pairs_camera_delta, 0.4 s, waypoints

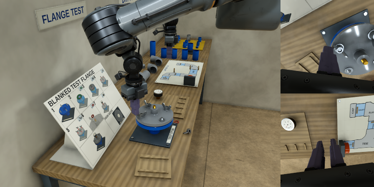R 172 -223 1354, 3 89 45, 22 -45 87, 17. L -21 72 940, 3 89 46, 80 -29 52, 0. Base. Camera 636, -3 -89 -45

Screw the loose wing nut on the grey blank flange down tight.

R: position x=+0 y=+0 z=+0 | L: position x=+15 y=-10 z=+9 rotation rx=-1.1 ry=-36.1 rz=-18.5 grip=+18 | base forward=+0 left=+0 turn_left=+0.0
